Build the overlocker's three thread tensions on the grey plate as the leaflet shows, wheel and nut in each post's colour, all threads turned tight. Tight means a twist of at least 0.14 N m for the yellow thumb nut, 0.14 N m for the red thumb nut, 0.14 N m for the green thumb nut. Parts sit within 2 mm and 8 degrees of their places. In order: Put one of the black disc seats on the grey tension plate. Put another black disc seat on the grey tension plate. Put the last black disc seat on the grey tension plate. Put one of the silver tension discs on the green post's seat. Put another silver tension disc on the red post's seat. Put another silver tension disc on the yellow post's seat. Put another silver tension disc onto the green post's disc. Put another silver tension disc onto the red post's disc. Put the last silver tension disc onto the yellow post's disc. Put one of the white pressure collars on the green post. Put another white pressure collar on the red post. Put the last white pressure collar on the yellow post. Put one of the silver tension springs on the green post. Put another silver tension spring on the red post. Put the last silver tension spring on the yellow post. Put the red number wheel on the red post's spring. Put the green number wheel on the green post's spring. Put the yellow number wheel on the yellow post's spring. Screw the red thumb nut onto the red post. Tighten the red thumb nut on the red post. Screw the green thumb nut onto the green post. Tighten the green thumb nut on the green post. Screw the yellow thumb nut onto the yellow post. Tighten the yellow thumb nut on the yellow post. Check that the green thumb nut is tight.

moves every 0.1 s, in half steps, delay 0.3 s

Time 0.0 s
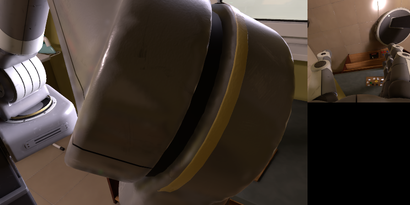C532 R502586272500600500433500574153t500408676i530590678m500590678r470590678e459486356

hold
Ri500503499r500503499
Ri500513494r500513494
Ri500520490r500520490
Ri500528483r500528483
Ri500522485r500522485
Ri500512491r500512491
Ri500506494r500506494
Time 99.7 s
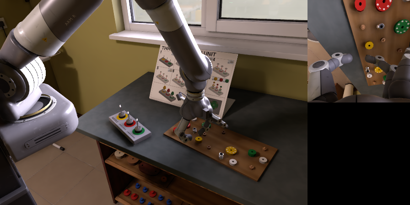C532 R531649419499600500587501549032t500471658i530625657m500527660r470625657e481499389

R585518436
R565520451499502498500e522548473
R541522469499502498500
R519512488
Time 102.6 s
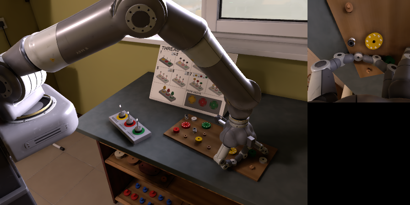C532 R560662398500600500589500546021t500476658i530623658m500520660r470623659e494522376

hold
R499500498i500499500r500498501
R499496498
R497490500r500499501
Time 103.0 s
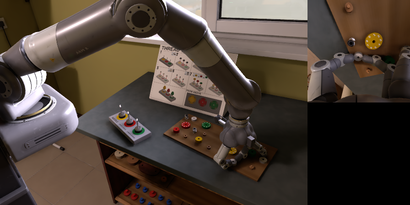C532 R560662398500600500589500546019t500477658i530617664m500519660r470617664e494522376

R498480501m500497500r500496503
R498454501r500496502
R492434506500498500500r500500499
R458436524500496500500t500502500m500497499r500499500
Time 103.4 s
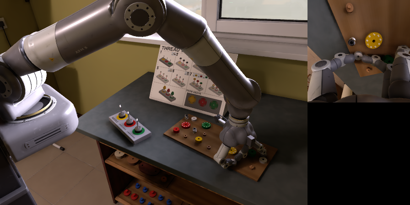C532 R559661398500600500589500546016t500478657i530612667m500517659r470615665e493521376

R421450545r500499501
R399468559498496501500t500502499
R391482562498494501500m500497499e463442528
R390490563t500503499e464450529
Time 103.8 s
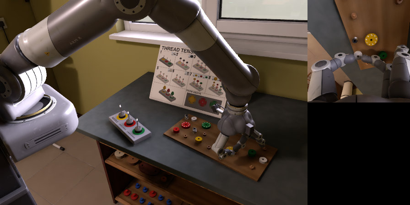C532 R556649400501600500588499547016t500478658i530611668m500517660r470613666e488511376

R391492562501496502500e465454539
R391490565e462458546
R389490566500496503500e461460547
R390490563500496503500
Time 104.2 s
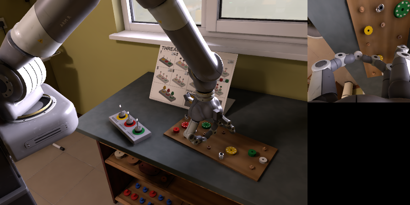C532 R533644413501600500587499550016t500478658i530611668m500517660r470611668e479497383

R390490563501496502500
R391490562501496502500
R391490562500494503500
R394490562
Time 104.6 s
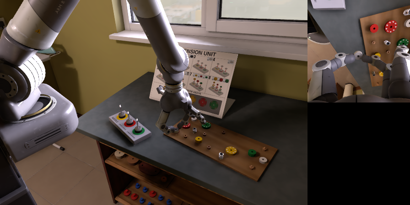C532 R508642428501600500585500553016t500478658i530611668m500517660r470610668e470488395

R396492558500496500500
R418498547500496500500
R444502532
R474504515501498502500
